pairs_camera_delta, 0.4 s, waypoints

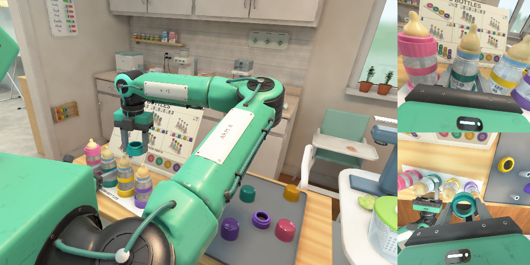R -205 48 765, -5 91 41, 98 14 -17, 56. L -335 138 887, 54 -23 81, 83 29 -48, 54. Base. Camera 585, 6 -91 -42

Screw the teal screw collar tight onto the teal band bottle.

R: position x=-90 y=-30 z=+42 rotation rx=+1.9 ry=-23.0 rz=-10.2 grip=-10 | L: position x=+0 y=+0 z=+0 rotation rx=+0.1 ry=+0.1 rz=+0.0 grip=-9
